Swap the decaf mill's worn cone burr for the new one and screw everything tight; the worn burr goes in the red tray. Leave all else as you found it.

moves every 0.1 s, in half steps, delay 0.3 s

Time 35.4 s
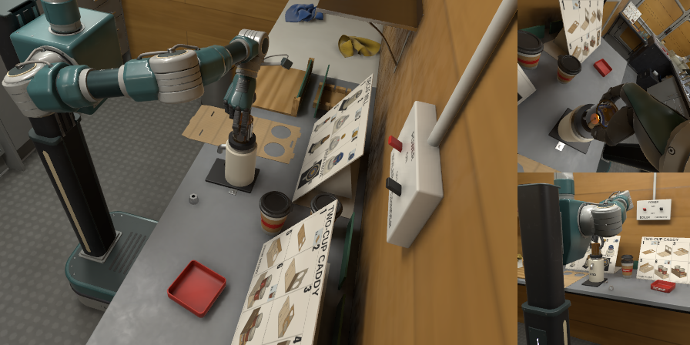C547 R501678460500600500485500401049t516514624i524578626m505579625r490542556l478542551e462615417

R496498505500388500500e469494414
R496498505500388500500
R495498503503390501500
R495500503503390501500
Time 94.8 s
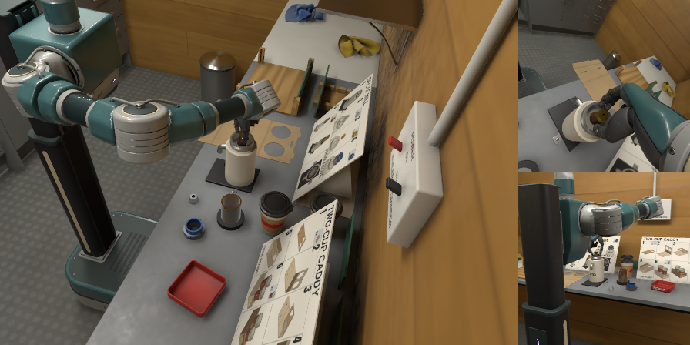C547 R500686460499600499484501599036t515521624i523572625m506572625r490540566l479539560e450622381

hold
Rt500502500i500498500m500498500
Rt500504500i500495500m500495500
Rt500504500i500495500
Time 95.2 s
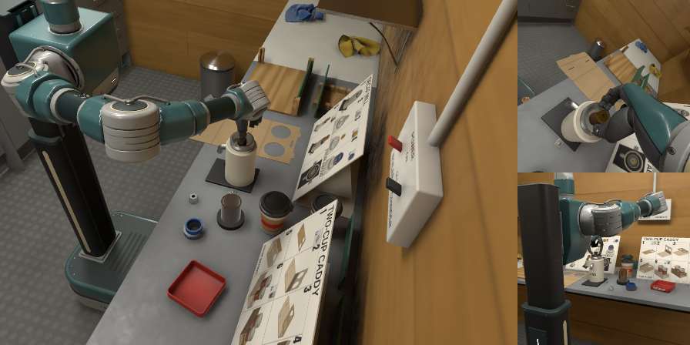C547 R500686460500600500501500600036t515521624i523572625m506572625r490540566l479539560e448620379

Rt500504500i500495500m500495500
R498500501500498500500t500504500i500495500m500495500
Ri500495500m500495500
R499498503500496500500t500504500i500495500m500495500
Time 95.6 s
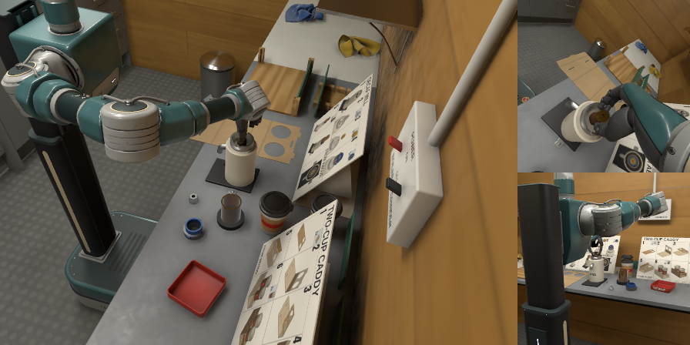C547 R500686460500600500501500600027t515525624i523567625m506568625r490540566l479539560e448620379

R499498503500490500500t500504500i500495500m500500499
R499500503500474500500t500499500i500494500m500501500
R499500503500454500500t500505499i500497499m500496499
R499500503498424501500t501516495i499492496m499490497r500500497l500500498
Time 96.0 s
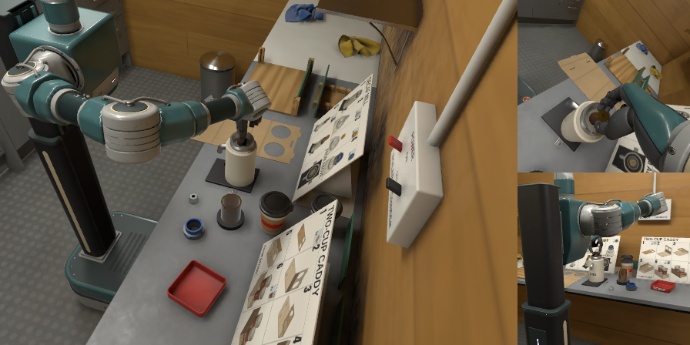C547 R500686460500600500498500600019t515528624i524562626m506563626r490540566l479539560e448620379

R501500502498400501500t502525491i498488495m499487495l501500497
R499498503500388500500t502527490i497486495m499486494r500500497
R499498503500386500500i497486495r500500497l501501497
R499498503500386500500t500526490i497485494r500500497
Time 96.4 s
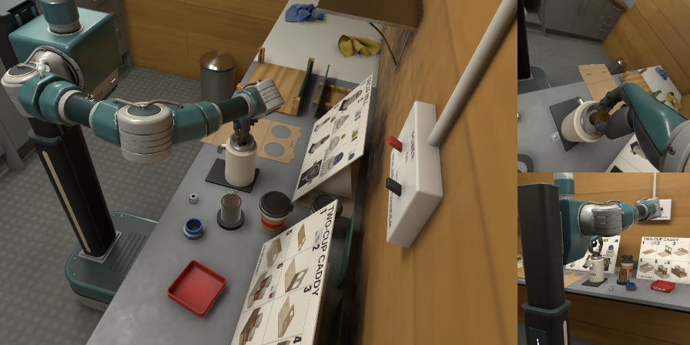C547 R500686460500600500466500594017t516530624i524560626m506562625r490540565l479539559e453625384

R500498504498386501500r500500497l500500498
R500498504498386501500r500500497l500500498
R498496505498384501500
R497496504498384501500r500501498l500501498e506470561
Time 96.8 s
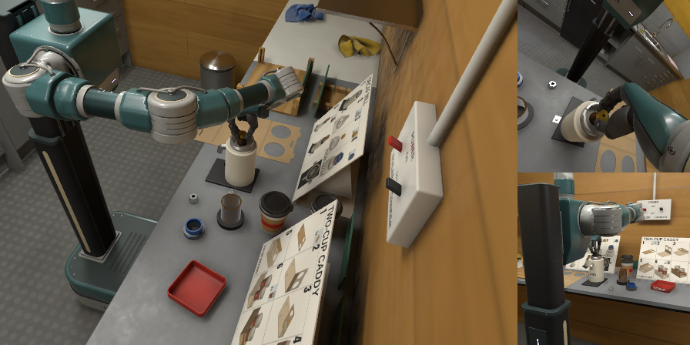C547 R500686460501600501405500530014t517531624i524560625m506562625r490540561l479540555e462629403

R497496504498386501500
R497496504500386500500
R497498504500384500500t500526490i497486495r500501499l500501499e496480497
R495498503499384498500e496494477
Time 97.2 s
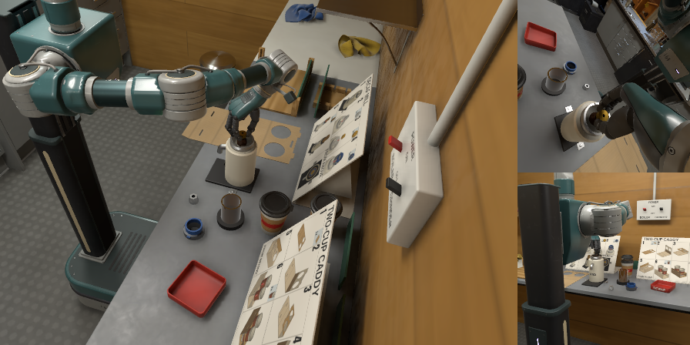C547 R500686460500600501409500459014t517531624i524560625m506561625r490540558l479540553e465627418

R495496503499384498500e494494464
R497496504500384500500t499526489r499501499l500501499e484458463
R496496502500386500500e476434461
R494498501500386500500
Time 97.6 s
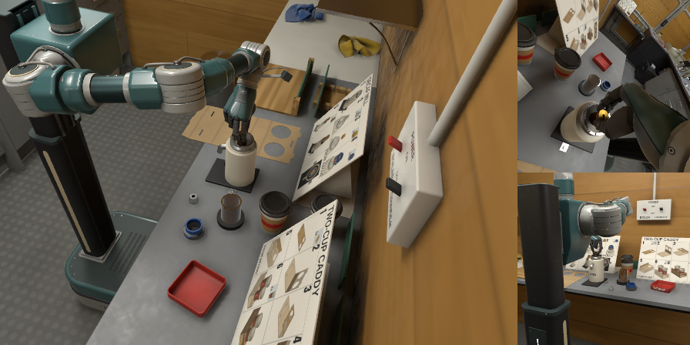C547 R501686460500600500478500402015t517531624i524560626m506561625r490541557l478541552e464622418

R496498500500384500500
R496498500500384500500
R496498500500384500500
R496498500503384501500
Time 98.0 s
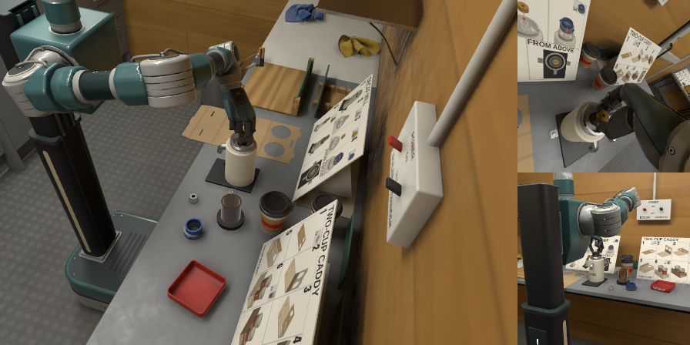C547 R501686460500600500557500418014t516531624i523560626m505562625r490542556l478542551e460613409

R495498498503386501500e448506405
R496498497502394499500
R497500499502402499500t498526490m500486494r500501500
R497500499501414502500
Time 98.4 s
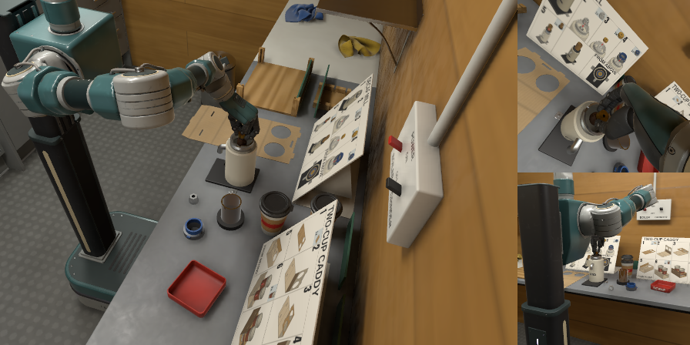C547 R500686460499600500599501487015t516531624i523560626m505562625r490542556l478542551e452611390

R497500499501428502500
R499500498502452499500
R499498498502478499500
hold
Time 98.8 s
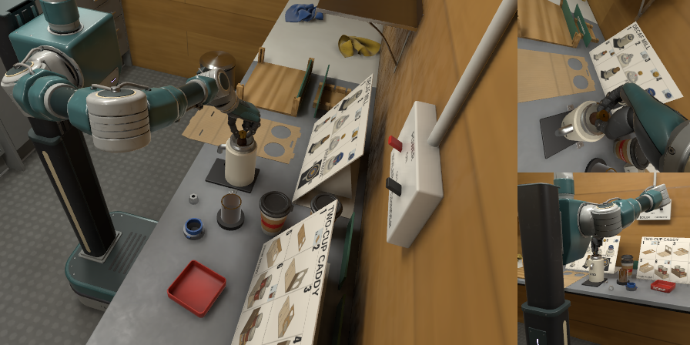C547 R500686460499600499589501546015t515531624i523560626m506562625r490543556l478542551e444612377

hold
R499500498500502500500t500520493i498490496m500489495
R499500498500508500500t500507498i499496499m500496499
R499500498500526500500t500499500i500501500m500501500
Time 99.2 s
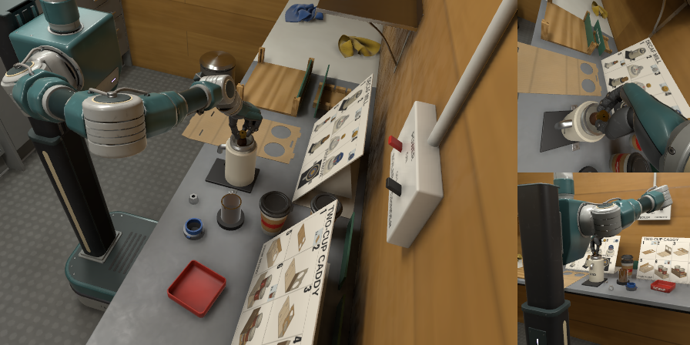C547 R500686460500600499576500565015t515531624i523559625m506562626r490543556l478542551e443614375

R499500498500548500500t500499500i500501500
R500500500499574498500t500498500i500501500m500501500e522508522
R499498503499594498500t500498500i500501500m500501500
R499498503499604498500t500495500i499506499m500505499r500499501l500499501
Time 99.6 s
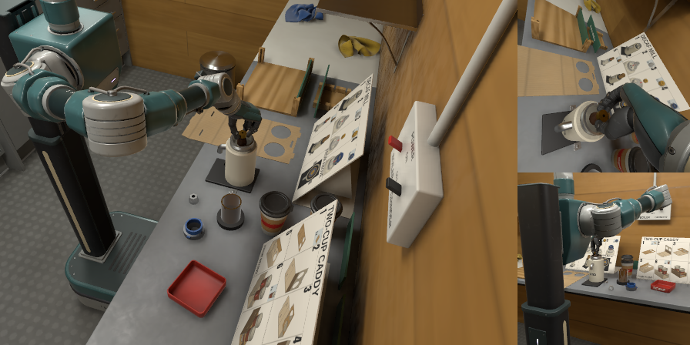C547 R500686460500600500584500555018t515529624i524562626m506564626r490543556l478542551e443613375

R499498503497608499500t500492500i499511499m500508499r500498504l501498504
R497498504497608499500t500494500i500509499l500499503
R497500504497610499500i500504500r500499507l501498505
R497500504498610501500l500500503e538496593
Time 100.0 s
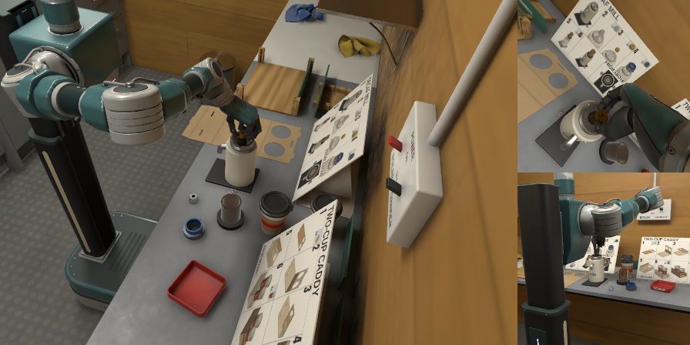C547 R500686460500600500600500500023t515527624i524565626m506566626r490542556l478542551e449614383

R497498504498610501500i500499500r500500504l500500503
R499498503497608499500r500500502l500500502e525508578
R497500504500608500500e526538563
R497500504500610500500r500500501e525566545
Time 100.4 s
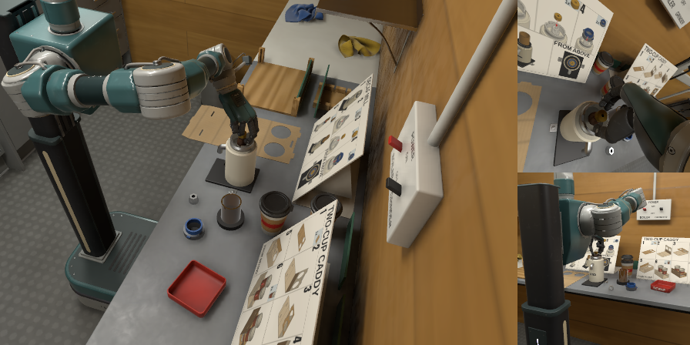C547 R500686460500600500570500428037t515521624i523573625m506573625r490540564l478540557e458613402

R498500501498610501500l501500501e517550539
R497502499498608501500e509514541
R498500501499608498500e503500530
R498498501499608498500l500499501
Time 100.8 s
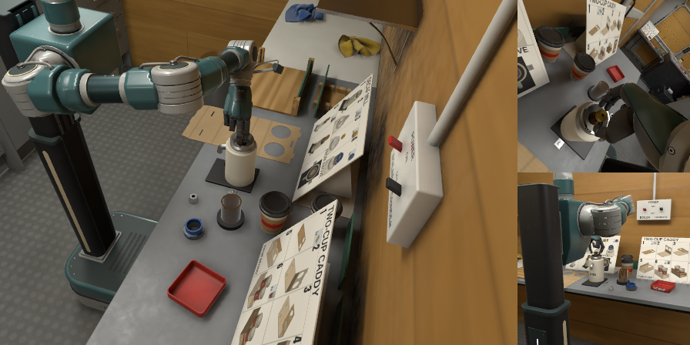C547 R500686460500600500487500401037t515521624i523572625m506573625r490540566l478540558e463620415

R498498501500608500500
R497500499500608500500e503542473
R497500499499608498500
R497500499499608498500
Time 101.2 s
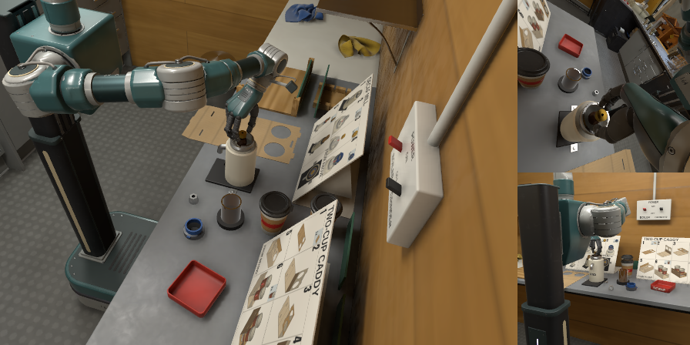C547 R500686460500600499420500439037t515521624i523572625m506573625r490540566l479539560e464623421

R497500499501608497500
R497500499501608497500
R496500500499610498500
R497500502499610498500
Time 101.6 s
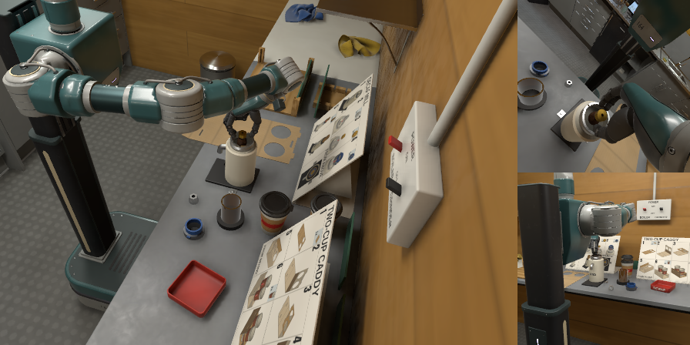C547 R500686460500600499401500514037t515521624i523572625m506573625r490540566l479539560e464629412

R497498502501608497500
R497498504501608497500
R497500504501608497500
R497500504501590497500e453452448
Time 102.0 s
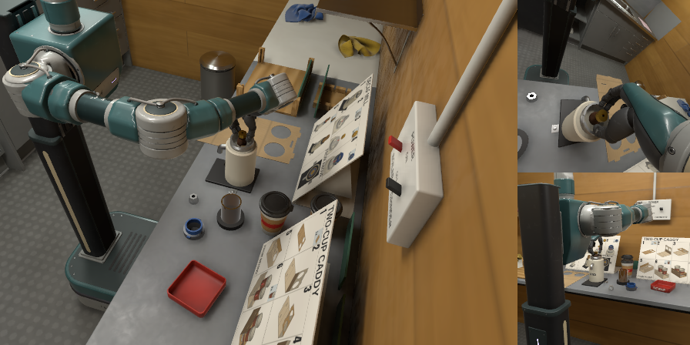C547 R500686460500600499441501581037t515521624i523572625m506573625r490540566l479539560e458630393

R497498504501568497500
R497498504501538497500
hold
hold
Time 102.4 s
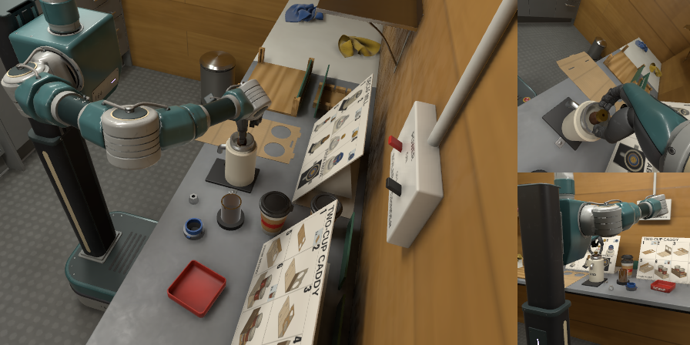C547 R500686460499600499507501600037t515521624i523572625m506573625r490540566l479539560e448622378

hold
Rt500501500i500499500m500498500
Rt500504500i500496500m500495500
hold
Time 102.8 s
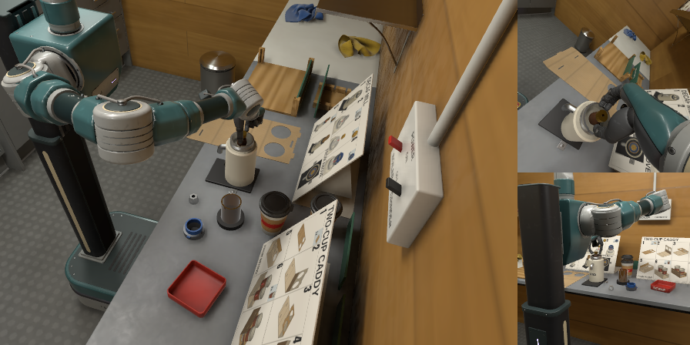C547 R500686460500600500519500598037t515521624i523572625m506573625r490540566l479539560e445618377

R499500503500498500500t500504500i500496500m500495500
Rt500503500i500496500m500495500
R499500503500498500500t500503500i500496500m500495500
R497500504500496500500t500503500i500496500m500495500
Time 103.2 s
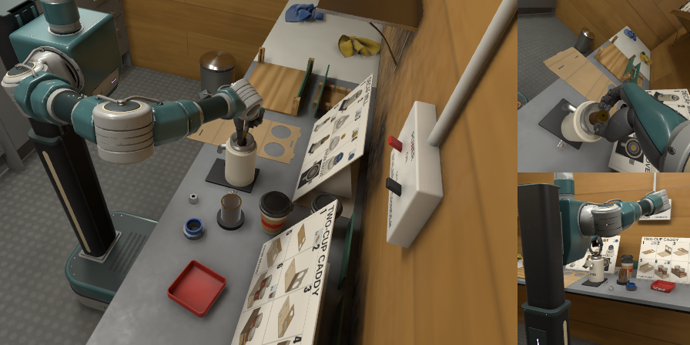C547 R500686460500600500518500598030t515524624i523569625m506569625r490540566l479539560e445618377

R497500504500492500500t500503500i500496500m500495500
R497500502500474500500t500504500i500496500m500500499
R498500501498454501500t500499500i500496500m500501499
R498500501498426501500t500501500i501500500m500499499
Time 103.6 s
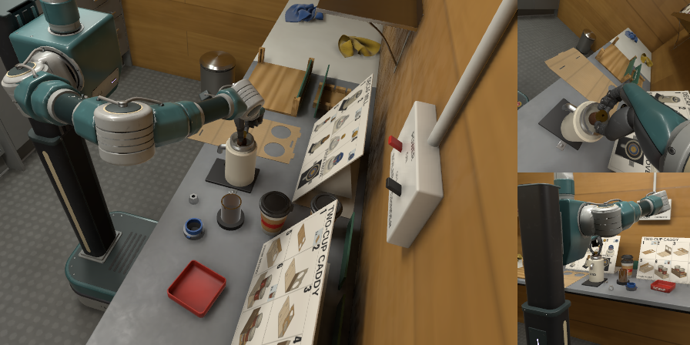C547 R500686460500600500515500599021t515527624i523564625m506563626r490540566l479539560e446619377

R499500503500404500500t501510497i499495498m500492498r500500499l500501499
R499500503501394502500t502521493i498490496m499488496r500500497l501500497
R498498501501392502500t502523492i498489496m499487495l501500497
R498498501500390500500t501525491i498488496m500487495r500500497l501501497
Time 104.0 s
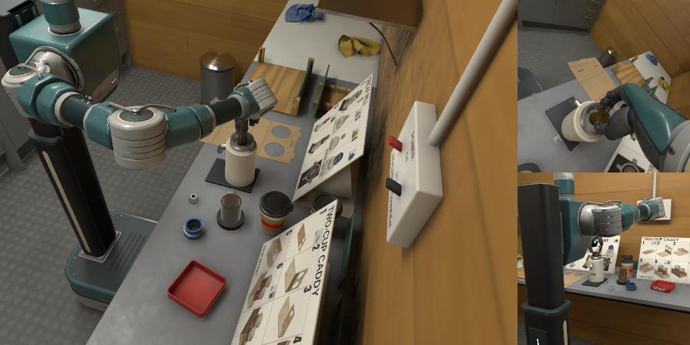C547 R500686460500600499475501597020t515528624i524562626m506563625r490540566l479539560e450625381

R497498502500390500500i498487495m500487494r500500497l501501497
R497498502497390499500r500500497
R498498501497392499500t501525490i498488496r500500497l500500498
R499496503497392499500e515482576
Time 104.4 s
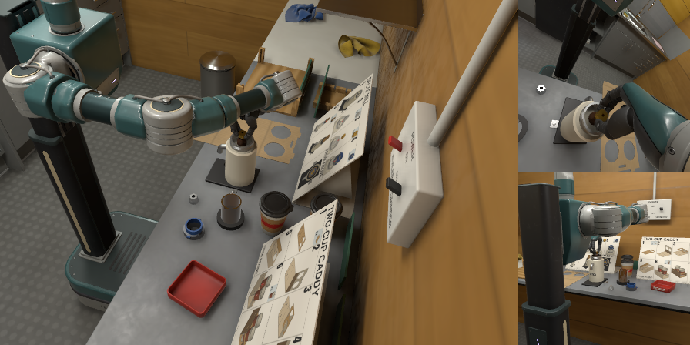C547 R500686460500600501419500559015t516531624i524561625m506561625r490540563l479539557e460631398

R498496501498390501500r500501497l500500498e506460565
R498496501498390501500
R498496501497390499500
R498498501500392500500t500525490r500501498l500501499
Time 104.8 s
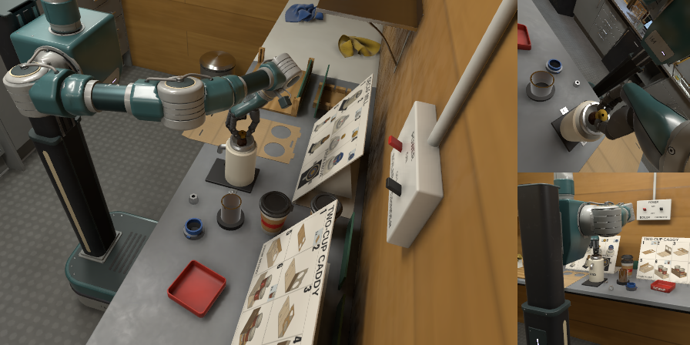C547 R500686460500600501403500474014t517531624i524561625m505561625r490540559l479540554e464629415

R497498499500392500500e496492480
R497498499500390500500e496504463
R498496501500390500500t499525490r499502499l500501499e489480460
R498496501502392499500e480442463
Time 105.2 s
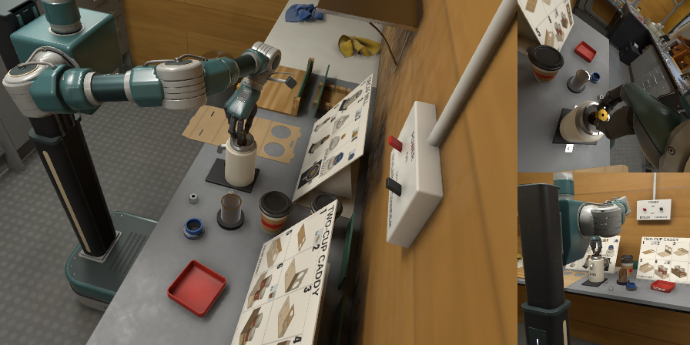C547 R500686460499600500451500413014t517531624i524561625m505561625r490542557l479541552e464622421

R498498501502392499500
R498498501500392500500
R498498501500392500500e473488421
R498498501500392500500
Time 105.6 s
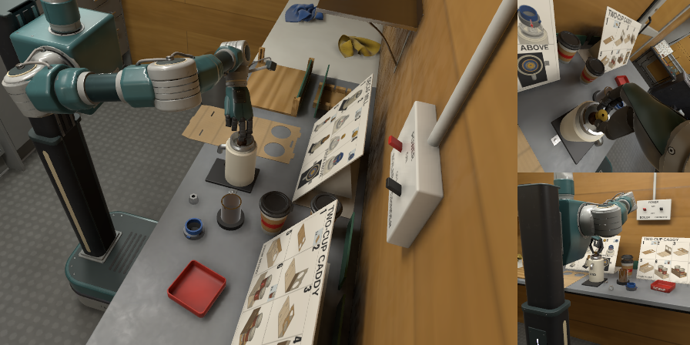C547 R500686460500600500528500404014t516531624i524561625m505561625r490543556l478542551e462617413

R498498501501392502500
R498498501501392502500
R498498501503392501500
R498500501503392501500
